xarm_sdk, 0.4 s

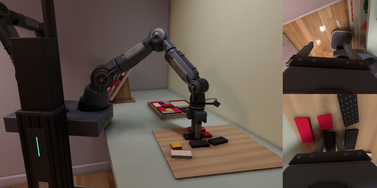R -39 -668 29, 0 0 -100, -97 -25 0, 38. L 340 286 314, 0 0 -100, 0 -100 0, 110. Base. Camera -914 -536 436, 96 13 -25, 13 -99 -1
right.set_servo_cartesian([-38.6, -668.0, 29.5, -180.0, -0.1, -75.4])
right.set_gripper_position(296)
left.set_servo_cartesian([340.3, 285.7, 313.9, -180.0, 0.1, 0.0])
left.set_gripper_position(850)
base.move(0.0, 0.0, 0.0)

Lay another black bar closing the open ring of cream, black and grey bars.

right.set_servo_cartesian([-38.2, -668.6, 33.6, -180.0, 0.0, -75.4])
right.set_gripper_position(250)
left.set_servo_cartesian([340.3, 285.8, 313.9, -180.0, 0.0, 0.0])
